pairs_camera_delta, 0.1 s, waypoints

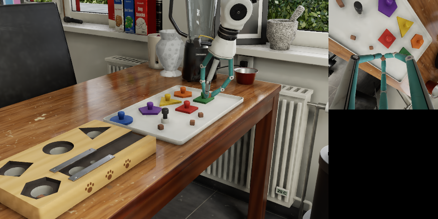R 142 -52 1147, -20 79 57, 41 -46 78, 11, tips 0 -11 199, 9 5 198, -12 9 199. Base. Camera 430, 0 -94 -35

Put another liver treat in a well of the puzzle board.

position x=-50 y=+5 z=-41 rotation rx=+0.0 ry=+1.1 rz=-0.3 grip=-11 thumb thumb_x=+0 thumb_y=+11 thumb_z=-4 index index_x=-10 index_y=-6 index_z=-4 middle middle_x=+14 middle_y=-10 middle_z=-5 | base forward=+0 left=+0 turn_left=+0.0
